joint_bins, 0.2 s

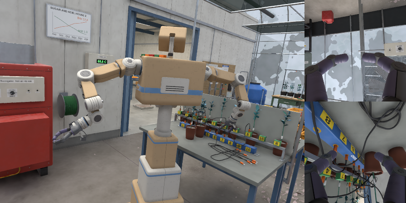R joints -41 87 -81 95 64 -3 -5, 51 -569 127, 53 0 -85, 3 100 2, 78, tips 0 -46 146, 0 48 147. L joints -47 67 -100 88 69 -74 79, -277 680 212, -18 84 -51, -98 -21 0, 25, tips 0 21 130, 0 -20 131. Torso joints 679. Base. Camera -1285 517 625, 94 -30 -18, -29 -95 9

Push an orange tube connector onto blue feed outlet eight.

129 141 128 130 100 149 93 153 128 128 128 128 128 128 128 128 128 128 128 128 128 50 128 128 128 128 128 128 128 128 128 128
